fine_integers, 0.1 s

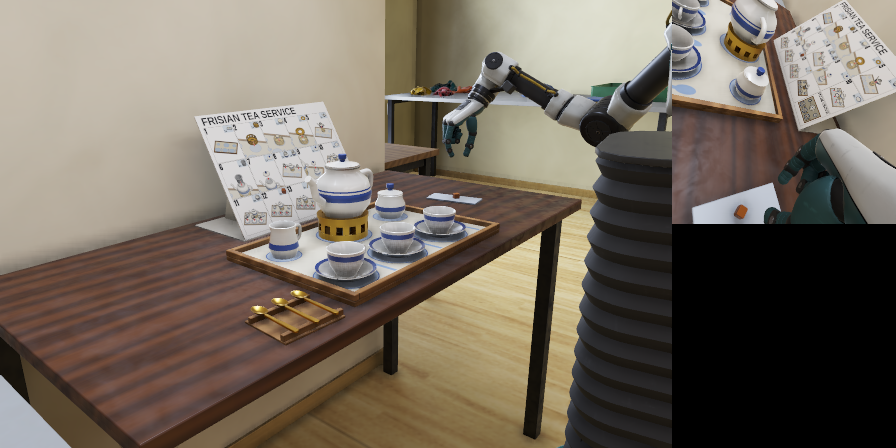R 553 -338 134, 0 0 -100, 70 72 0, 15, tips 15 26 125, 15 68 125, 7 44 74, -10 40 66, -22 39 59. Base. Camera 35 1075 396, 52 -80 -30, -84 -54 -2
55322,-33764,13428,-11798,-29075,-37,1461,1488,2614,12474,1548,6759,12496,651,4392,7413,-1002,3996,6602,-2160,3923,5948,0,0,0

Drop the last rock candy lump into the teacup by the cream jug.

55433,-33864,9233,-12710,-28768,-72,1495,1492,2588,12515,1536,6788,12500,665,4389,7445,-1008,4007,6676,-2136,3932,5951,-20,6,-6
